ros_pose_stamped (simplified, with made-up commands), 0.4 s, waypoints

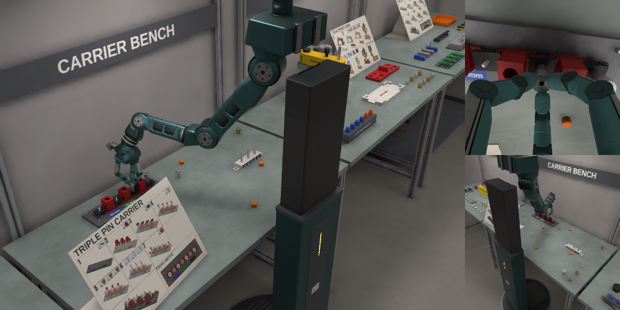R 526 266 86, -1 -1 -100, -32 -95 1, 15, tips 0 -17 153, 13 8 152, -13 8 153. Base. Camera -882 1165 1174, 59 -62 -52, -73 -69 -1
pose: {position: {x: 0.5256, y: 0.2662, z: 0.0857}, orientation: {x: 0.986, y: -0.164, z: -0.004, w: 0.003}}
gripper: {position: 0.0150}
thumb: {thumb_x: 0.0000, thumb_y: -0.0167, thumb_z: 0.1528}
index: {index_x: 0.0135, index_y: 0.0078, index_z: 0.1519}
middle: {middle_x: -0.0131, middle_y: 0.0076, middle_z: 0.1526}
base: {forward: 0.0000, left: 0.0000, turn_left: 0.000}

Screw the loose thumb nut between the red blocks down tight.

pose: {position: {x: 0.5271, y: 0.2666, z: 0.0777}, orientation: {x: 0.996, y: 0.086, z: 0.000, w: -0.001}}
gripper: {position: 0.0156}
thumb: {thumb_x: 0.0000, thumb_y: -0.0168, thumb_z: 0.1532}
index: {index_x: 0.0136, index_y: 0.0078, index_z: 0.1530}
middle: {middle_x: -0.0127, middle_y: 0.0074, middle_z: 0.1527}
base: {forward: -0.0002, left: 0.0000, turn_left: 0.000}
